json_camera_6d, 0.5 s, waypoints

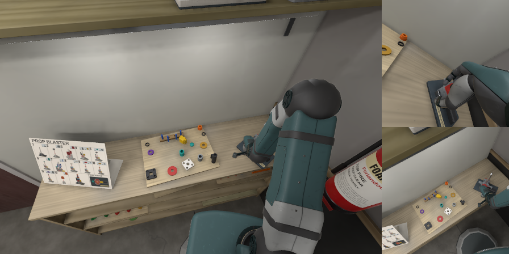R 295 120 907, 9 52 85, 17 -85 50, 23, tips 15 20 124, 16 73 125, 6 44 75. Base. Head 11 51. Camera 927, 0 -63 -78
{"arm": {"position": [0.295, 0.120, 0.907], "rotation": [-0.982, -0.103, 0.161, 0.171, -0.849, 0.501], "gripper": 0.023, "thumb": [0.015, 0.020, 0.124], "index": [0.016, 0.073, 0.125], "middle": [0.006, 0.044, 0.075]}, "base": [0.000, 0.000, 0.000], "head": [0.189, 0.895]}

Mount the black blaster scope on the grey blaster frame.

{"arm": {"position": [0.167, 0.137, 0.916], "rotation": [-0.714, 0.695, 0.087, -0.593, -0.665, 0.454], "gripper": 0.023, "thumb": [0.015, 0.020, 0.124], "index": [0.016, 0.073, 0.125], "middle": [0.006, 0.044, 0.075]}, "base": [0.000, 0.000, 0.000], "head": [0.189, 0.895]}
